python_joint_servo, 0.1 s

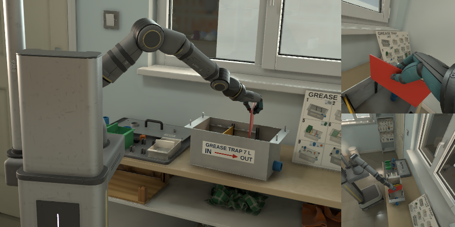R joints 75 39 16 89 37 -2 -5, 380 -534 231, 57 -12 -82, -1 -99 13, 0, tips 13 31 104, 18 45 105, 3 43 105. Torso joints 576. Base. Camera -1311 -408 692, 96 10 -28, 11 -99 3
arm.servo_j([1.312, 0.680, 0.277, 1.552, 0.651, -0.035, -0.094])
arm.gripper.move(0.000)
arm.move_thumb(0.013, 0.031, 0.104)
arm.move_index(0.018, 0.045, 0.105)
arm.move_middle(0.003, 0.043, 0.105)
torso.move(0.576)
base.move(0.000, 0.000, 0.000)

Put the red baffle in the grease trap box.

arm.servo_j([1.217, 0.671, 0.180, 1.572, 0.726, -0.083, -0.058])
arm.move_thumb(0.012, 0.039, 0.102)
arm.move_index(0.017, 0.041, 0.103)
arm.move_middle(0.003, 0.038, 0.103)
